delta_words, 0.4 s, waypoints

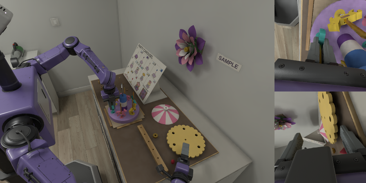R 213 686 386, 35 18 92, -6 98 -17, 94. L -157 663 679, 0 100 0, 92 0 39, 11. Camera 755, 0 63 78, 100 1 0

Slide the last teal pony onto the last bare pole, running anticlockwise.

R right 9 down 1 away 22 L right 0 tipaway 0 close 11
